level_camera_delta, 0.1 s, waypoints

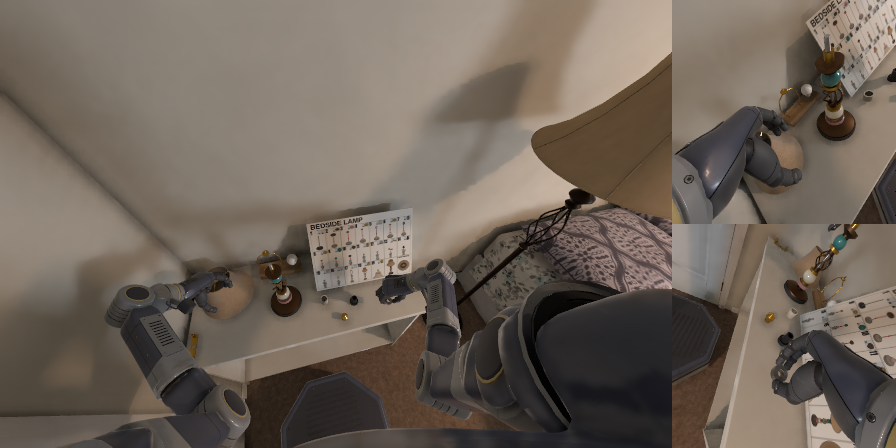R 195 815 311, 0 100 0, -99 0 12, 21, tips 15 28 124, 24 64 125, 6 64 125, -10 42 56, -22 42 51. L -359 679 270, 20 98 -4, -21 0 -98, 64, tips 15 -7 125, 24 -87 126, 6 -86 125, -10 -40 66, -21 -39 60. Base. Camera 901, 0 77 64, 100 0 0

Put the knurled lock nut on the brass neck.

R483479504500501499485t501510497i499495499m500495498r500500500l500500500 L500499500t500500500i500500500m500500500r500500500l500500500 B500500500
